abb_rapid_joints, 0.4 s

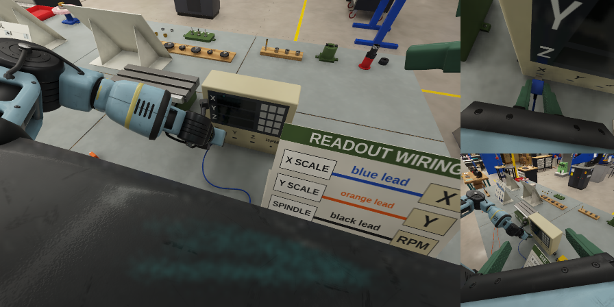R joints 80 48 -25 134 -91 78 17, 354 -125 492, 52 74 -44, 85 -50 16, 110. L joints 96 42 -121 111 -145 59 -86, 491 212 56, 58 2 -81, 0 -100 -3, 23. Torso joints 519. Base. Head 17 54. Camera 78 22 575, 57 18 -80, 30 -95 0
T_ROB_R: MoveAbsJ [80.3,47.8,-25.5,133.9,-91.2,78.1,17.2], vmax, fine, tool0;
T_ROB_R: g_MoveTo 110.0;
T_ROB_L: MoveAbsJ [95.8,41.6,-121.0,111.5,-144.7,58.8,-85.5], vmax, fine, tool0;
T_ROB_L: g_MoveTo 22.9;
Set_torso [519.4];
Set_base [0.0,0.0,0.0];
Set_head [17.5,53.5];

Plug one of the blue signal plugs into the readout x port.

T_ROB_R: MoveAbsJ [80.2,47.8,-25.6,133.8,-91.2,78.0,17.1], vmax, fine, tool0;
T_ROB_L: MoveAbsJ [95.8,40.9,-120.8,109.1,-143.5,57.5,-86.9], vmax, fine, tool0;
T_ROB_L: g_MoveTo 0.3;
Set_base [-0.1,0.0,0.0];
